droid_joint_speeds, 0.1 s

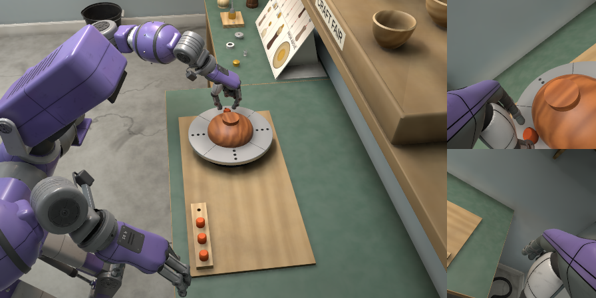R joints 44 119 23 127 108 -70 47, 406 -265 262, 0 0 -100, 100 0 0, 96, tips 15 -12 123, 21 106 124, 4 106 125, -13 107 122. L joints 123 91 -80 116 73 -68 37, 482 412 97, 1 0 -100, -99 -16 -1, 16, tips 15 -25 124, 15 -67 126, 7 -45 64, -10 -43 57. Torso joints 326. Base. Camera 564 -655 949, -6 72 -70, 100 9 0

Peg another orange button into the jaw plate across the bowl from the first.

[0.01, -0.01, -0.01, 0.00, 0.00, -0.01, -0.01, 0.00, 0.000, 0.000, 0.000, 0.000, 0.000, 0.000, 0.000, 0.000, 0.000, 0.000, 0.000, 0.000, 0.21, -0.24, 0.36, 0.12, 0.15, -0.61, 0.21, 0.78, 0.000, 0.000, 0.000, 0.000, 0.000, 0.000, -0.005, -0.003, 0.016, 0.000, 0.005, 0.011, 0.000, 0.000, 0.000, 0.00]
